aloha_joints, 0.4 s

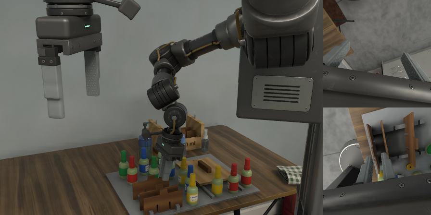R joints 67 18 -111 118 -67 -42 -32, 355 -101 888, 15 12 -98, 60 -80 0, 20. L joints -8 135 11 125 -61 36 142, 368 446 1299, 0 0 -100, 0 100 0, 110. Torso joints 893. Base. Camera 127 914 1441, 22 -93 -29, -97 -23 0
[-0.131, 2.364, 0.194, 2.181, -1.057, 0.621, 2.484, 1.00, 1.173, 0.317, -1.935, 2.051, -1.177, -0.728, -0.565, 0.18, 0.893, 0.000, 0.000, 0.000]

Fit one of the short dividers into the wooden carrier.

[-0.130, 2.362, 0.192, 2.179, -1.058, 0.621, 2.481, 1.00, 1.129, 0.283, -1.939, 1.984, -1.142, -0.756, -0.610, 0.18, 0.893, 0.000, 0.000, 0.000]
